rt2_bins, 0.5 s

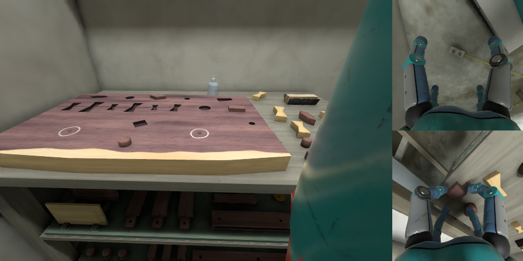R -102 -553 848, 0 0 -100, 60 -80 0, 53, tips 0 -33 123, 33 0 123, 0 34 123, -33 0 123. L 44 375 378, 0 0 -100, 0 -100 0, 126, tips 0 73 123, 73 0 123, 0 -73 123, -73 0 123. Base. Head -52 30. Camera 131 -71 1040, 53 -68 -50, -79 -61 0

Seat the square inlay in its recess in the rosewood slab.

0 127 129 124 128 128 128 148 128 129 128 127 128 128 128 128 128 128 128 128 128 128 128 128 128 128 0 128 128 128 128 128 128 128 128 128 128 128 128 128 128 128 128 128
